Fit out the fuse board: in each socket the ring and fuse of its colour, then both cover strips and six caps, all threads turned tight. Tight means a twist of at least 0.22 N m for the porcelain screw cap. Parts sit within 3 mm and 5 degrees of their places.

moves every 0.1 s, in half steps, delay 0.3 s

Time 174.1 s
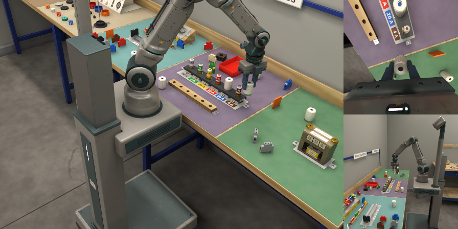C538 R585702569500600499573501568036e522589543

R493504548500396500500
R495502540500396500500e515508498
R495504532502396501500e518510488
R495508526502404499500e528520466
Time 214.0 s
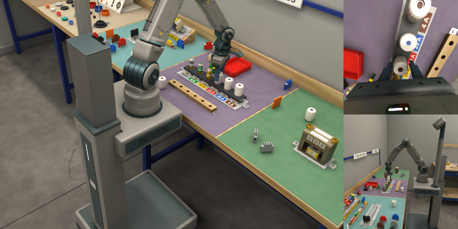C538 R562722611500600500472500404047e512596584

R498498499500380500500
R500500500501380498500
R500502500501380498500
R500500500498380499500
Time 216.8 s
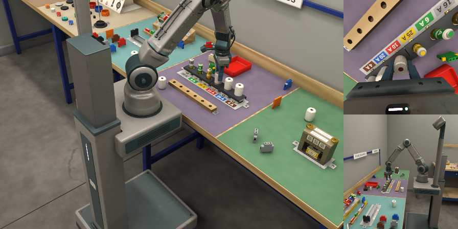C538 R562722611500600500508500600036e532598559

R498500499500618500500
R498500499502618501500
R498502499502618501500
R498502499501618502500
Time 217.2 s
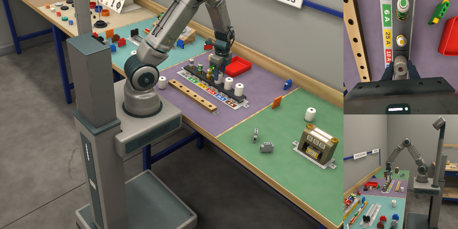C538 R562722611501600500587500548036e526596566

R498502499499618502500
R498502499499618502500
R498502499499616502500
R498502499501616502500
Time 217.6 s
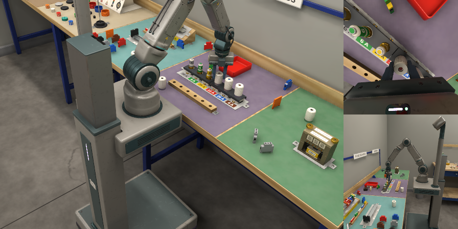C538 R562722611501600500593499464036e521595573

R498502499502618501500
R498502499502618501500
R498502499502618501500
R498502499502618501500
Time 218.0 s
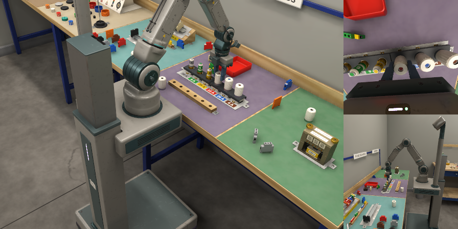C538 R562722611501600500542499409036e516595579

R498502499502618501500
R498502499502618501500
R498502499502618501500
R498502499502618501500
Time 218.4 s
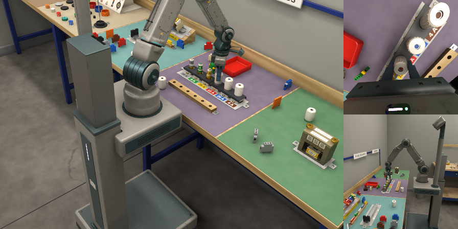C538 R562722611500600499448500415036e511597586

R498502499502618499500
R499502498501614498500
R499502498501594498500
R499502498501570498500
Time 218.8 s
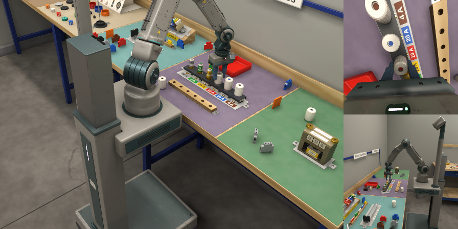C538 R562722611500600500401500485036e505599593

R499502498500550500500
R499502498500536500500
R500502500500522500500
hold
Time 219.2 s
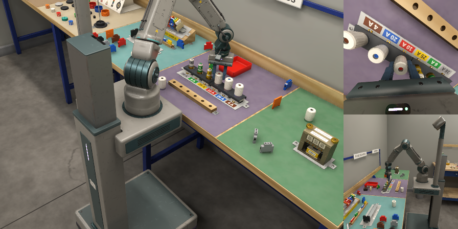C538 R562722611500600500405500530036e502601597

R500502500
hold
R500502500500506500500
R500502500500520500500
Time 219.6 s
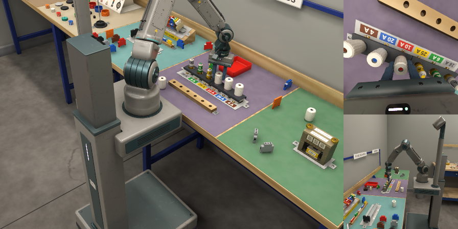C538 R562722611500600500408500538036e501601598

R500502500501532498500
R500502500501536498500
R500502500500534500500
R500502500498528499500
R502502501498524499500
